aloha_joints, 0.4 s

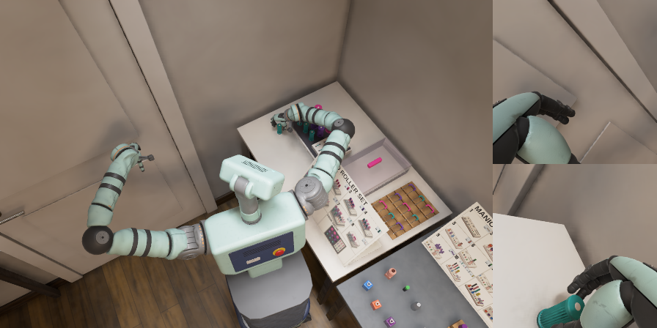R joints 81 69 -97 80 -70 30 146, 591 -305 54, 0 0 -100, 79 61 0, 38, tips 12 14 105, 18 65 105, 4 65 105. L joints 12 128 13 115 128 -67 56, 441 331 374, 0 0 -100, -100 0 0, 81, tips 13 10 103, 18 -89 104, 3 -90 105. Torso joints 234. Base. Camera -431 72 1617, 49 -9 -87, -32 -95 -8
[0.214, 2.238, 0.234, 2.002, 2.236, -1.173, 0.979, 1.00, 0.013, 0.010, 0.103, 0.018, -0.089, 0.104, 0.003, -0.090, 0.105, 1.417, 1.212, -1.685, 1.402, -1.230, 0.518, 2.555, 0.48, 0.012, 0.014, 0.105, 0.018, 0.065, 0.105, 0.004, 0.065, 0.105, 0.234, 0.000, 0.000, 0.000]

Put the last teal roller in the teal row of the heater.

[0.214, 2.238, 0.235, 2.002, 2.237, -1.173, 0.978, 1.00, 0.013, 0.010, 0.103, 0.018, -0.089, 0.104, 0.003, -0.090, 0.105, 1.417, 1.212, -1.685, 1.401, -1.231, 0.518, 2.555, 0.30, 0.013, 0.023, 0.105, 0.018, 0.058, 0.105, 0.004, 0.058, 0.105, 0.234, 0.000, 0.000, 0.000]
